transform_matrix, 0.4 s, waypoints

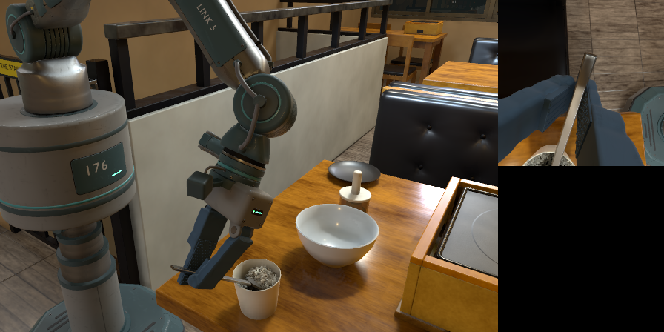R 643 -207 107, -15 -48 -86, -95 31 -1, 8. Camera 948 -515 467, -52 75 -41, 82 57 0
matrix: -0.270 -0.951 -0.151 0.643 -0.820 0.309 -0.481 -0.207 0.504 -0.006 -0.864 0.107; gripper: 0.008

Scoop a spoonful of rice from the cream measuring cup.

matrix: -0.316 -0.948 0.034 0.642 -0.945 0.318 0.077 -0.224 -0.083 -0.008 -0.996 0.062; gripper: 0.000
